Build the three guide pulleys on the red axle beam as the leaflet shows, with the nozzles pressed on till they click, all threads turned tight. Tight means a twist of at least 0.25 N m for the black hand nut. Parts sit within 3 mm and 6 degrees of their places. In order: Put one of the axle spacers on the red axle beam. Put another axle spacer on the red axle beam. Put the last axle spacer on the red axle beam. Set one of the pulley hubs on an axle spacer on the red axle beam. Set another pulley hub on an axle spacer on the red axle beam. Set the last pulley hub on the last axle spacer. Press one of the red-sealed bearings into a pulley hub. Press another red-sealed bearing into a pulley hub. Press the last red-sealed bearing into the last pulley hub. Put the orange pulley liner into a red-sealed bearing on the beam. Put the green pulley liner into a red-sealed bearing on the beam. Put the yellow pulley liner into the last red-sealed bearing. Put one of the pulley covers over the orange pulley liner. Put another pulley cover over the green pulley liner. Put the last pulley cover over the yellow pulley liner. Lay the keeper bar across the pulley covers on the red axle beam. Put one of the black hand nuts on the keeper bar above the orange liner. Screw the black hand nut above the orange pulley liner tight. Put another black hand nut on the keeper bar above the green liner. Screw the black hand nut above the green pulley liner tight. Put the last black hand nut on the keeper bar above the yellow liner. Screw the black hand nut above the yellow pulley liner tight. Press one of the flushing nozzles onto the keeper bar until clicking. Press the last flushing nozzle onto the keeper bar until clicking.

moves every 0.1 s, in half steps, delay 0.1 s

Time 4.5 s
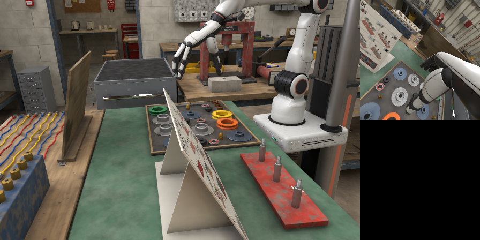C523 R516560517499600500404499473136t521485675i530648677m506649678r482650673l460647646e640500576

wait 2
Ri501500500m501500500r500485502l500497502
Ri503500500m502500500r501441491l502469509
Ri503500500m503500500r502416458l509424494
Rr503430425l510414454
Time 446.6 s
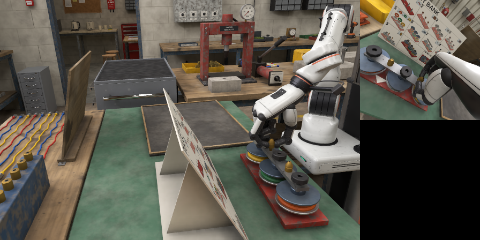C523 R567602441500600500401500487002t527550654i526583655m509564589r485561579l469559572e649515538

R502514501
R503514503
R503516503502500501500
R502520501
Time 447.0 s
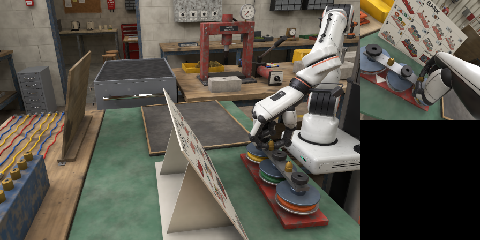C523 R567604441500600499401500487002t527550654i526583655m509564589r485561579l469559572e649515538

R502524501
R501524502t501516494i504483491
R503524503t499517492i503484492
R500500500500500500500
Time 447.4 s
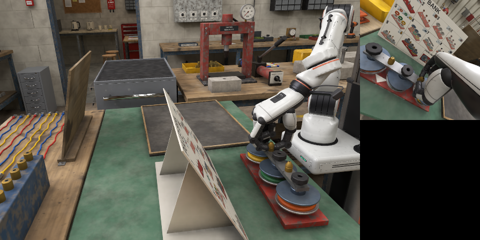C523 R567605441499600499401499487003t527549653i526583655m509564589r485561579l469559572e649515537

hold
R501500502
hold
hold
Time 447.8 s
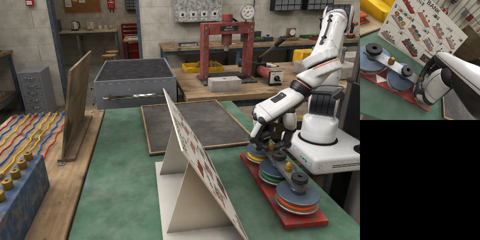C523 R567605441499600499401499487002t526550654i526584655m509564589r485561579l469559572e649515538

hold
R501500502501500498500
R501498502
R503496503
R503494503
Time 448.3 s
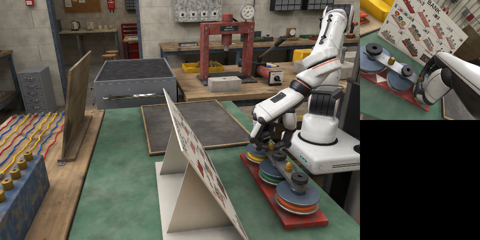C523 R567605441500600499401499487002t526550654i526584655m509564589r485561579l469559572e649515538

R501492502
hold
R501492502500500500500
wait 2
R501498502
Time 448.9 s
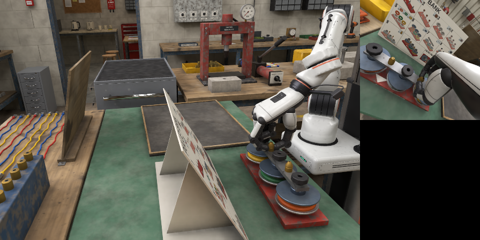C523 R567605441500600500401500487002t526550654i525584656m509564589r485561579l469559572e649515537

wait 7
Rt501512494i502488494
Rt500503499i500496499
Rt500499500i500501500r501500500l499500500
Rt500498500
Rt500498500i500502500
Rt500498500i500502500
Rt500496500i499504500r499500500l501500500
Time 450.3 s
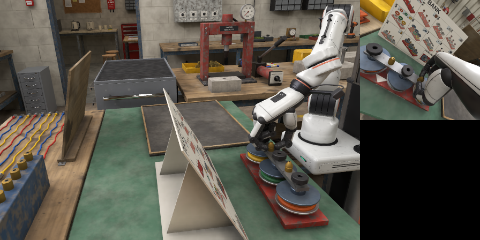C523 R567604441500600500401500487006t526548654i525586656m509564589r486561579l468559572e649515537

Rt500497500i499504500
hold
Ri500502500
hold
R499496502i499500500m500499503r500499502l501499502
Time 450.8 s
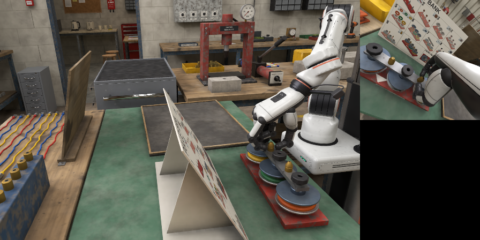C523 R567604441500600500401500487011t526544654i525591656m509564589r486561580l468559572e649515537

R501488502t499499500i500499500m500499508r500498506l501498505
R501464502m500497510r500498505
R499440504t499495501i500503501m500499510r500498509l501498507
R496414505t499490501i499509500m500500508l501500505
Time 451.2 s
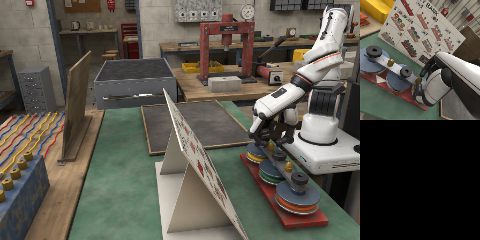C523 R567599441500600500401500487011t525544654i525590656m509561598r486559585l469557577e649515538

R492400514t497486507i497514507r500499507l500501504
R476400533t495489506i497511507m500501503r500500503l501500502
R461412551t496494505r500499502l500499502
R451422563t498498502
